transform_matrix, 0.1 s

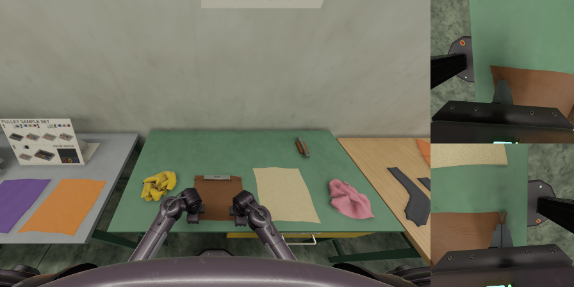R 320 -107 893, -1 0 -100, -100 1 1, 1. L 329 91 899, 0 0 -100, 100 -2 0, 0. Base. Head 0 49. Camera 130 0 1653, 66 0 -75, 0 -100 0
right matrix: -0.012 -1.000 -0.008 0.320 -1.000 0.012 0.002 -0.107 -0.001 0.008 -1.000 0.893; gripper: 0.001
left matrix: 0.024 1.000 -0.003 0.329 1.000 -0.024 0.000 0.091 0.000 -0.003 -1.000 0.899; gripper: 0.000
base: 0.000 0.000 0.000
head: -0.002 0.849

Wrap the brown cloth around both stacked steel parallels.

right matrix: -0.012 -1.000 -0.003 0.321 -1.000 0.012 0.002 -0.108 -0.002 0.003 -1.000 0.891
left matrix: 0.024 1.000 -0.005 0.332 1.000 -0.024 -0.001 0.090 -0.001 -0.004 -1.000 0.902; gripper: 0.015
head: -0.004 0.847
